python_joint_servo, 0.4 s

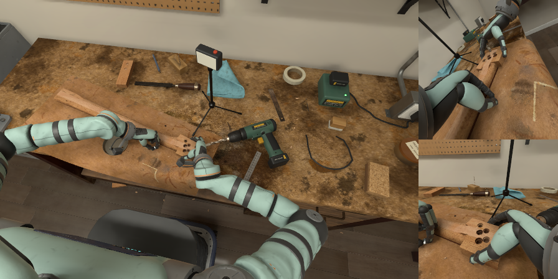R joints 37 45 -66 119 17 -62 139, 423 -40 26, 16 69 -71, 97 -23 0, 67, tips 12 -2 105, 17 78 106, 3 78 105. L joints 48 54 -65 108 82 -48 22, 408 91 15, -15 -14 -98, -59 81 -3, 0, tips 13 -30 104, 14 -46 105, 5 -36 59. Torso joints 334. Base. Camera 119 -211 750, 44 12 -89, 20 -98 -4
right.servo_j([0.639, 0.791, -1.159, 2.072, 0.290, -1.074, 2.429])
right.gripper.move(0.067)
right.move_thumb(0.012, -0.002, 0.105)
right.move_index(0.017, 0.078, 0.106)
right.move_middle(0.003, 0.078, 0.105)
left.servo_j([0.836, 0.936, -1.129, 1.890, 1.435, -0.839, 0.386])
left.gripper.move(0.000)
left.move_thumb(0.013, -0.030, 0.104)
left.move_index(0.014, -0.046, 0.105)
left.move_middle(0.005, -0.036, 0.059)
torso.move(0.334)
base.move(0.000, 0.000, 0.000)

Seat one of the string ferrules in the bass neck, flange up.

right.servo_j([0.642, 0.795, -1.161, 2.073, 0.293, -1.066, 2.424])
right.gripper.move(0.053)
right.move_thumb(0.012, 0.023, 0.105)
right.move_index(0.017, 0.059, 0.106)
right.move_middle(0.004, 0.068, 0.105)
left.servo_j([0.833, 0.929, -1.131, 1.882, 1.429, -0.835, 0.381])
left.move_thumb(0.013, -0.032, 0.103)
left.move_index(0.014, -0.045, 0.105)
left.move_middle(0.005, -0.036, 0.060)
